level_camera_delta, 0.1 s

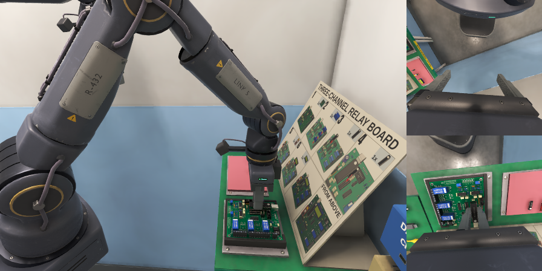R 117 410 471, 0 100 0, 11 0 99, 14. L -289 141 707, 0 100 0, -85 0 52, 110. Base. Camera 460, -2 43 90, 100 4 0

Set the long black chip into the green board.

R500503499500500500496 L500500500500500500500 B500500500
